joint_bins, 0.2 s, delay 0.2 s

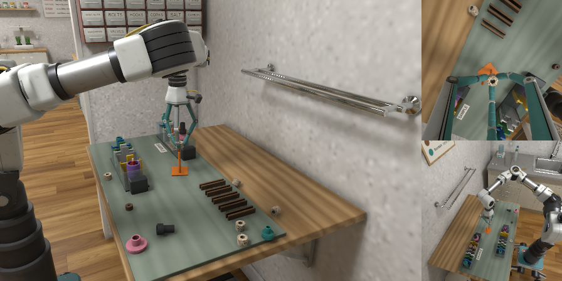R joints 116 26 -110 92 -73 79 61, 536 -23 913, 0 0 -100, -100 0 0, 19, tips 0 -15 199, 16 9 199, -12 8 199. Torso joints 269. Base. Camera 186 -972 1332, 41 83 -38, 90 -44 0

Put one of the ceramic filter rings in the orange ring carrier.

128 128 128 128 128 128 128 6 128 128 128 128 128 128 128 128 128 128 128 128 128
